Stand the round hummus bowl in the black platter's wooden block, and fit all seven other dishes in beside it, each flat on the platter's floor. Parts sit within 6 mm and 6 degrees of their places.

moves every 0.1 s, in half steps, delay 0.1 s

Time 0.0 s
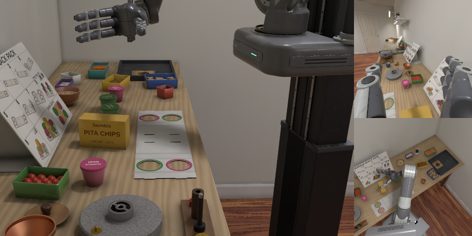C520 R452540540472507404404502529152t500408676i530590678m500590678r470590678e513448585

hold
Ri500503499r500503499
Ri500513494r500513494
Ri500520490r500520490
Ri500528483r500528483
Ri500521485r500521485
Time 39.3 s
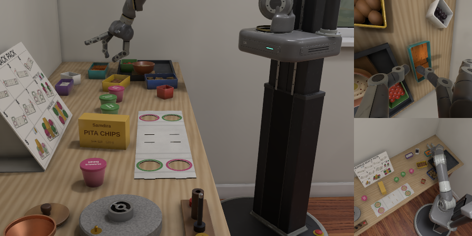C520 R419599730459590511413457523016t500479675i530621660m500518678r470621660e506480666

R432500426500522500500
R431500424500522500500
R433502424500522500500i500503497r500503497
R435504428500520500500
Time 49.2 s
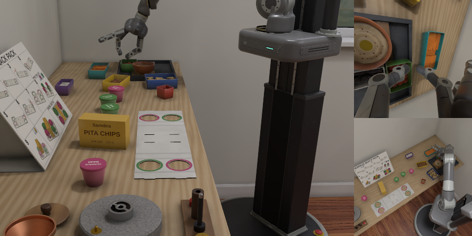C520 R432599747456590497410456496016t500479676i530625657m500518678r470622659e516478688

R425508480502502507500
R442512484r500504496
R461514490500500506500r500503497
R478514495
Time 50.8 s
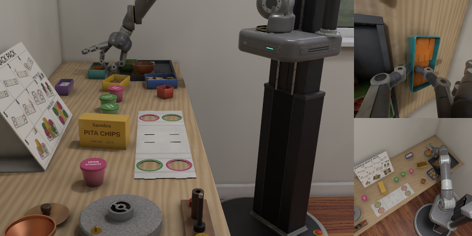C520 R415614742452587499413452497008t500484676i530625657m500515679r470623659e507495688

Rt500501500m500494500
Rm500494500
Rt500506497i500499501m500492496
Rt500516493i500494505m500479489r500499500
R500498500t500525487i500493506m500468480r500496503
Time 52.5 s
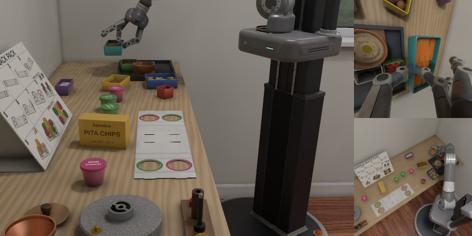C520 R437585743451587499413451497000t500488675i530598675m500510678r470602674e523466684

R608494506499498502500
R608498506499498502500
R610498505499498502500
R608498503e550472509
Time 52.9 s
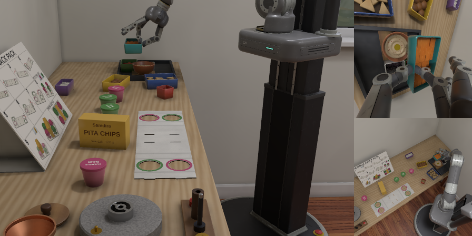C520 R460584744450587498414450495000t500488675i530597676m500510678r470602674e537456687

R608504503499498502500e546478511
R605512504499496502500
R591526505
R566540504
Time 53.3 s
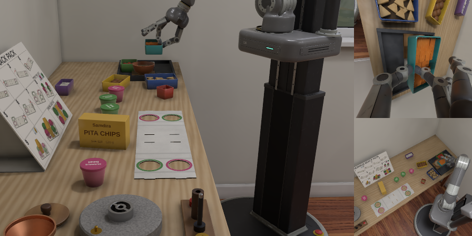C520 R484585745449586497414449493000t500488675i530597676m500510678r470602674e547451689

R537548500
R514542502
R504528501
R501510498
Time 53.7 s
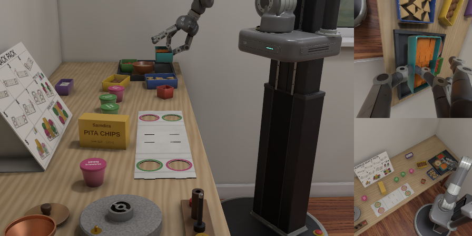C520 R493595746449586496414449493000t500488675i530597676m500510678r470602674e549454696

hold
hold
hold
R503500500500500503500
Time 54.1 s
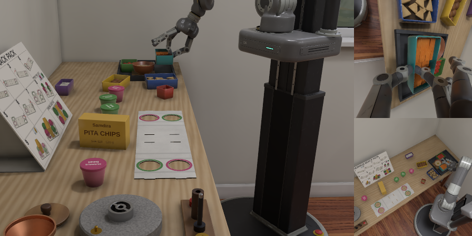C520 R493596746450586496414449493000t500488675i530597676m500510678r470602674e549455696

R503504500
R503512500
R501518498
R501522498
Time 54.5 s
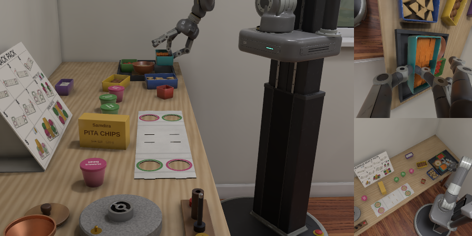C520 R493598746449586496414449493000t500488675i530597676m500510678r470602674e548456698

R500522500
R497524500
R496526499
R496526499
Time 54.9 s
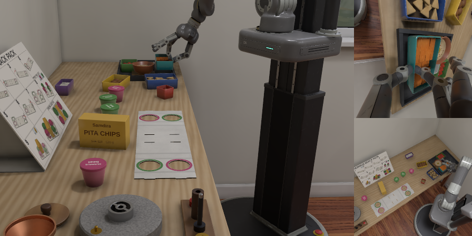C520 R493604746449586496414449493000t500488675i530597676m500510678r470602674e547460701

R500520500
R505510497
R508502494
R507504495
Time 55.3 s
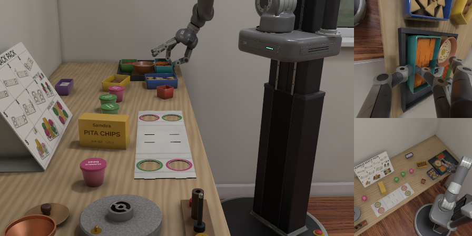C520 R493609746449586496414449493000t500488675i530597676m500510678r470602674e546463704

R503510500
R498512499
R497510497
R498504499
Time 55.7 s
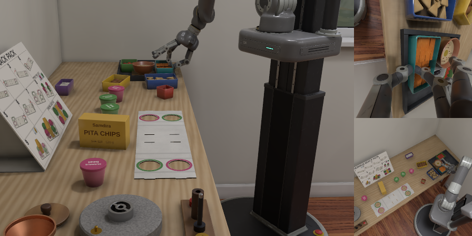C520 R493611745449586496414449493000t500488675i530597676m500510678r470602674e546464705

R500502500
hold
hold
R501500498t500518492m500471484r500505497
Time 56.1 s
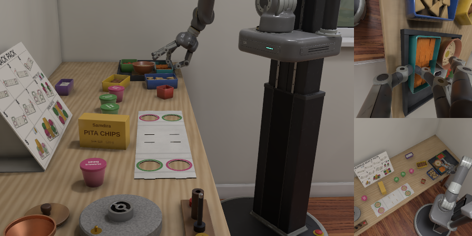C520 R493612745449586496414449493000t500488675i530597676m500510678r470602674e545465706

R501498498t500506498m500490496r500502499
Rt500499500m500501500r500501500
Rt500498500m500502500
Rt500496500m500502499
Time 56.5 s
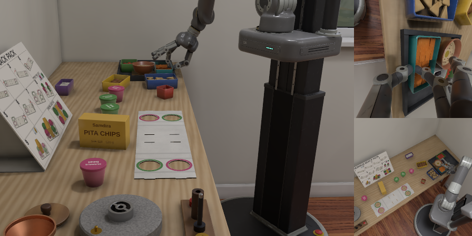C520 R493612745449586496415449493001t500488675i530597676m500512679r470602674e545465706

Rt500495500m500503499r500498501
Rt500491500i500513492m500506499r500511493
Rt500490501i500517490r500514491
R502500501t500490501i500516490
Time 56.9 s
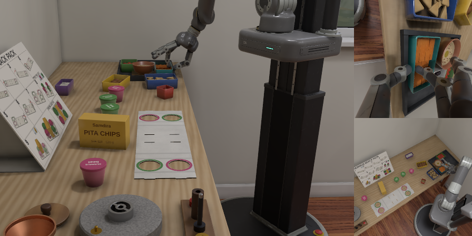C520 R493612745448586496415448493009t500484674i530603672m500517678r470607671e546465706

R502498501t500490502i500516489m500501500r500507495
R504484501i500512491r500505496
R507466498t500491502r500505496
R503452487500498500500t500499501i500504497r500507494
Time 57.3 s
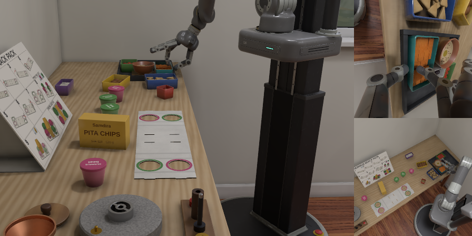C520 R493609745448586496415448493020t500476676i530623659m500519678r470617664e546464705

R501448469498492499500t500504500r500507494
R498462441498484496500
R497478415497480495500t500504500r500503497
R493492401495478493500
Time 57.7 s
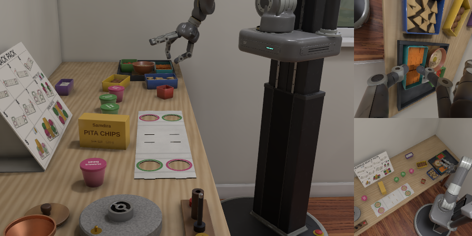C520 R494600735450586492415450486018t500478676i530624657m500519678r470624658e549456697

R492498398495476493500
R495500398497474492500r500503497
R497500400497474492500
R498500398495476493500
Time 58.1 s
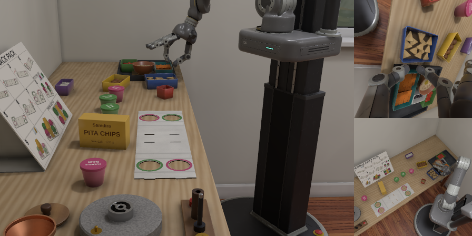C520 R493600713458589481416454472017t500479676i530624657m500519678r470622660e547451689

R498500398495476493500
R497500400498476493500r500504496
R497500400498476493500
R497500400497476492500
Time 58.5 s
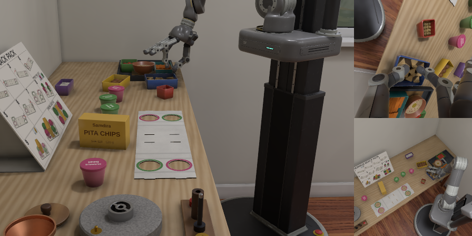C520 R492600690466590473420457458017t500479676i530624657m500519678r470622659e545448681

R497502402498476493500
R496506412498480493500
R497506426500482494500
R499508446498486496500
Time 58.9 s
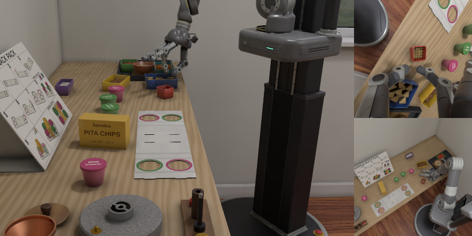C520 R492600670476591467426461446017t500479676i530624657m500519678r470622660e542447673

R500510463500492497500
R500508482498496499500
R500502494
hold
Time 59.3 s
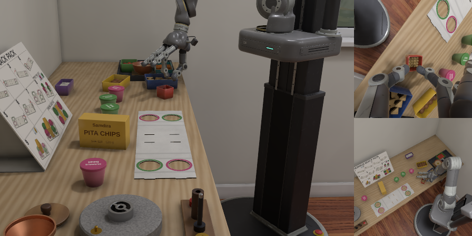C520 R492602663480592466428462441017t500479676i530624657m500519678r470622660e540447670

hold
R501524498
R501546498
R499548502
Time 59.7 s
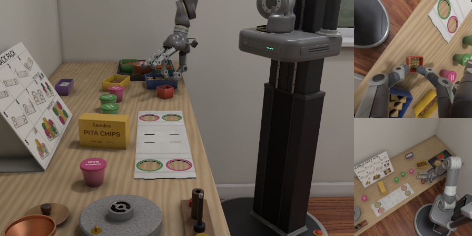C520 R492606662480592465429462441017t500479676i530624657m500519678r470622660e538449672

R500538500t500505500m500497500r500503497
R503524500m500496500
R500514500t500506500m500496500
Rt500506500m500496500
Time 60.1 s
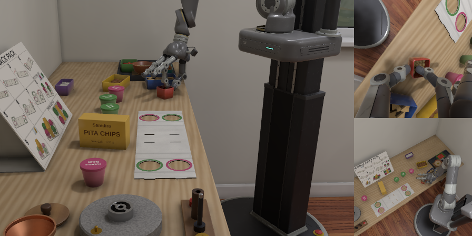C520 R492613662480591465428462441010t500483676i530624657m500516678r470621660e533455678

Rt500505500m500496500
Rt500506500m500496500
Rt500500499m500496500
R500500500t500506498i500499501m500492497r500503497
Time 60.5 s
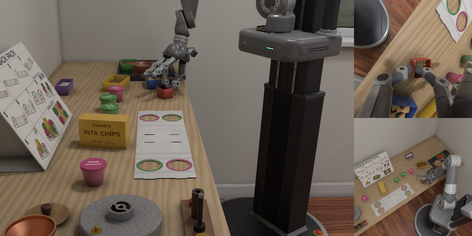C520 R492613663480591465429462441002t500487677i530624657m500513678r470621660e532455679

Rt500514493i500494505m500478489r500499500
R502498501t500523488i500493506m500467481r500496503
R502488501t500524487i500492506m500465479r500494505
R499476502t500524487i500492506r500495504
R499460507i500492506r500496502
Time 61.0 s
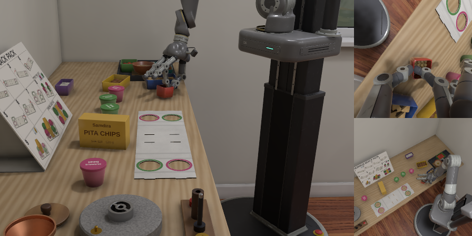C520 R492613663480592465428462442000t500489675i530618663m500510677r470613666e533455678

R496442517500504500500i500492505r500497502
R490432539500508500500i500492505r500497502
R485432561500510500500i500492505r500494504
R478444581500512500500i500492505r500496503
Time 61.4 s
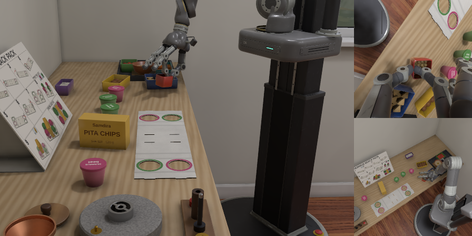C520 R491601667478592466427462444000t500490675i530608670m500510677r470609669e540447671

R476462593498514499500i500492504
R473478598498516499500
R473488598500516500500i500496502r500502499
R473494598501516498500i500496501
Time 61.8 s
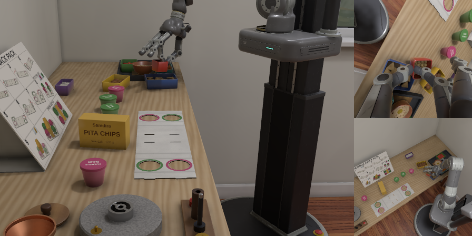C520 R486592687475592468421462452000t500490675i530598675m500510677r470606672e543446673

R475496600501516498500
R474498601502516501500
R474500601502516501500
R475500600500516500500e474534533
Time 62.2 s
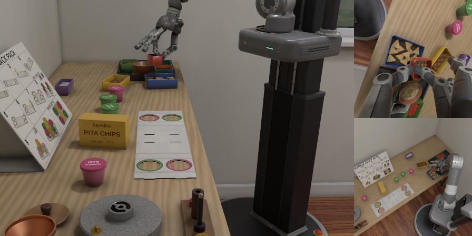C520 R479591709472592472416463461000t500490675i530594676m500510677r470606671e539451680

R473498598500516500500
R473498598502518501500
R475500600502518501500
R475500600502516501500
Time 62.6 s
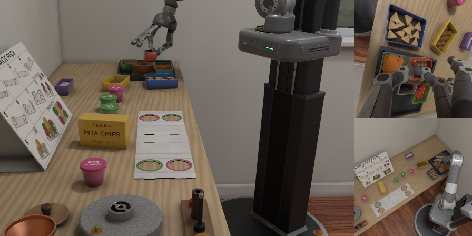C520 R473591731470592475411463472000t500490675i530594676m500510677r470606671e534459688

R472500600502516501500
R474502601502516501500
R476506598502516501500
R478508587502514501500
